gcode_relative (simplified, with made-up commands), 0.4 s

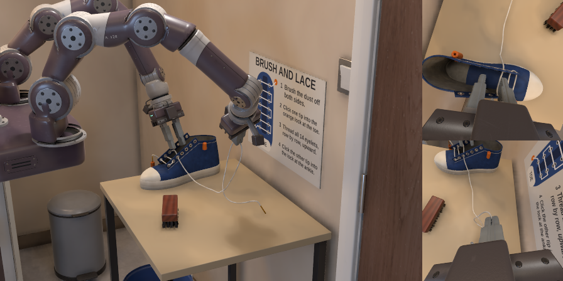R 503 -311 229, 29 58 -76, 94 -2 35, 0. L 488 -2 122, 14 -39 -91, -99 -3 -14, 26. Base. Camera -353 -1557 782, 50 80 -35, 85 -53 -1

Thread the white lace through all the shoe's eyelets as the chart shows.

T1 G91 G1 X0.0 Y0.0 Z0.0 A0.0 B0.0 C0.0 S0.0
